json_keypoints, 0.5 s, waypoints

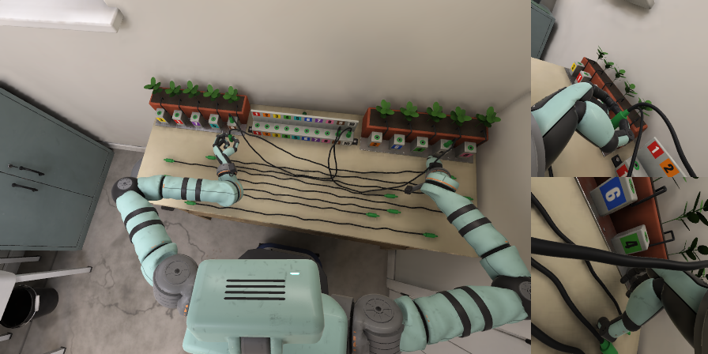R 542 -457 13, 3 -37 -93, 100 1 3, 43, tips 13 1 100, 12 77 101, 6 37 62. L 535 225 140, 94 -32 -13, -31 -95 5, 3, tips 16 -28 90, 15 -49 91, 6 -38 53. Base. Camera 195 -36 940, 25 15 -96, 18 -98 -10
{"right": {"points": [538.3, -412.5, 124.8, 510.6, -457.2, 12.4, 573.6, -456.8, 14.4], "thumb": [12.6, 1.3, 99.8], "index": [12.5, 77.3, 100.8], "middle": [5.6, 36.8, 61.8]}, "left": {"points": [422.2, 263.0, 155.6, 531.2, 213.8, 140.2, 538.5, 235.9, 138.9], "thumb": [15.8, -27.6, 90.1], "index": [15.2, -49.0, 91.4], "middle": [5.6, -38.1, 52.6]}, "base": [0.0, 0.0, 0.000]}

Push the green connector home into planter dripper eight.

{"right": {"points": [537.7, -413.2, 127.5, 510.5, -457.8, 15.0, 573.4, -457.2, 17.2], "thumb": [12.5, 0.8, 99.8], "index": [12.7, 77.5, 100.2], "middle": [5.6, 36.8, 61.9]}, "left": {"points": [423.0, 264.3, 156.0, 532.3, 216.3, 140.6, 538.7, 235.3, 139.5], "thumb": [17.1, -33.6, 87.2], "index": [16.2, -43.8, 88.7], "middle": [5.7, -38.1, 52.7]}, "base": [0.0, 0.3, 0.000]}
